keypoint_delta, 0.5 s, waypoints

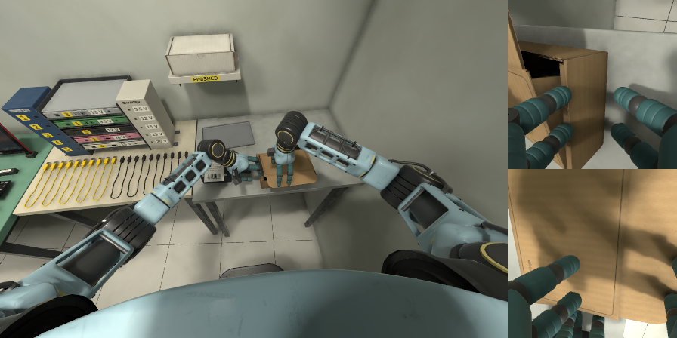R 95 563 378, -2 99 13, 16 13 -98, 75, tips 19 -18 131, 19 73 127, -19 73 128, -19 -18 131. L 0 619 379, 60 79 10, -78 61 -12, 34, tips 18 25 131, 19 -25 131, -19 -25 131, -19 25 131. Base. Head -7 57. Camera 1480, 0 84 54, 100 0 0

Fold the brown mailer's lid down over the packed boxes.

R494517497499501499499500499t500500500i500499500m500498501r500499500 L503507499502497502482516500t500500500i500515497m500512498r500500500 B500500500
